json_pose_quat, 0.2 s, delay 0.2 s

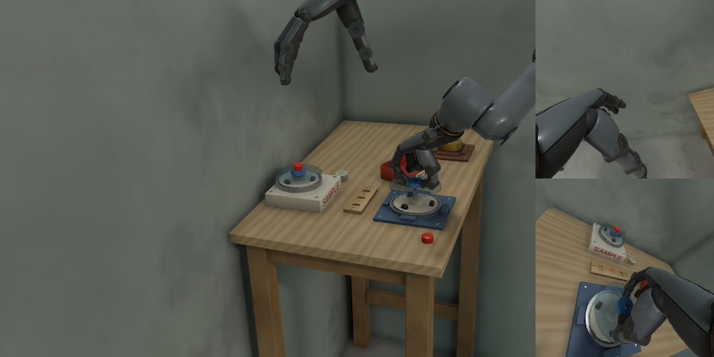R 429 -241 58, 0 0 -100, 55 -84 0, 16, tips 17 24 108, 26 68 109, 6 45 63, -14 43 57. L 620 62 394, 0 0 -100, -100 0 0, 96, tips 17 13 122, 29 -106 123, 6 -107 125, -18 -107 121. Base. Camera 687 915 612, 3 -91 -41, -100 0 -9
{"right": {"position": [0.429, -0.241, 0.058], "rotation": [0.001, 0.958, 0.287, -0.002], "gripper": 0.016, "thumb": [0.017, 0.024, 0.108], "index": [0.026, 0.068, 0.109], "middle": [0.006, 0.045, 0.063], "ring": [-0.014, 0.043, 0.057]}, "left": {"position": [0.620, 0.062, 0.394], "rotation": [0.000, -0.707, 0.707, 0.000], "gripper": 0.096, "thumb": [0.017, 0.013, 0.122], "index": [0.029, -0.106, 0.123], "middle": [0.006, -0.107, 0.125], "ring": [-0.018, -0.107, 0.121]}, "base": [0.000, 0.000, 0.000]}

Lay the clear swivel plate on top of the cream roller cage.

{"right": {"position": [0.430, -0.238, 0.051], "gripper": 0.000, "thumb": [0.018, 0.030, 0.106], "index": [0.025, 0.061, 0.106], "ring": [-0.013, 0.043, 0.057]}}
